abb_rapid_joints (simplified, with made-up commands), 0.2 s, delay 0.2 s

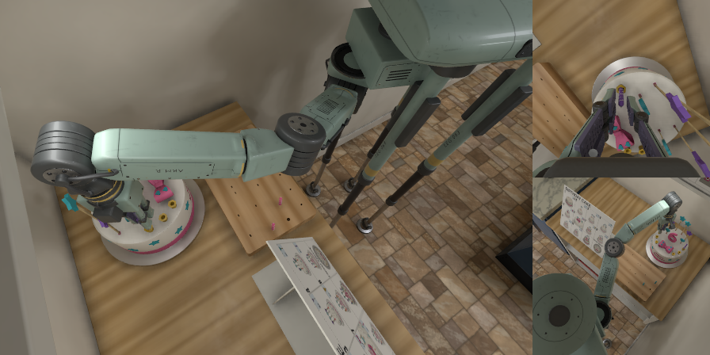R joints -55 112 85 50 76 107 100, 784 301 1035, 0 1 -100, 99 -13 0, 18. Torso joints 611. Base. Camera 553 539 1591, -9 -46 -88, -99 16 1
MoveAbsJ [-55.3,111.9,85.4,50.1,75.9,107.3,99.7], v10, fine, tool0;
g_MoveTo 17.8;
Set_torso [610.5];
Set_base [0.0,0.0,0.0];

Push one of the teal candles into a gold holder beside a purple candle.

MoveAbsJ [-61.1,112.9,82.1,63.9,72.5,106.6,89.7], v300, fine, tool0;
Set_base [0.1,0.0,0.0];
